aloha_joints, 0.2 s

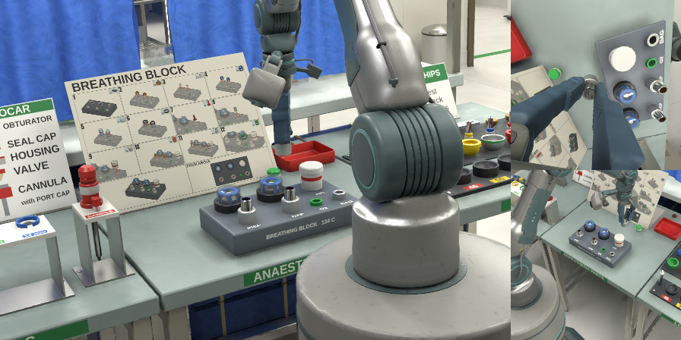R joints 4 33 96 1 52 -68, 598 -41 146, -2 1 -100, -89 45 2, 20. Torso joints 161. Base. Camera -941 559 673, 89 -31 -34, -35 -93 -6
[0.078, 0.582, 1.676, 0.015, 0.901, -1.194, 0.22, 0.161, 0.000, 0.000, 0.000]

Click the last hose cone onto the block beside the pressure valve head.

[0.129, 0.461, 1.840, 0.029, 0.867, -1.010, 0.00, 0.161, 0.000, 0.000, 0.000]
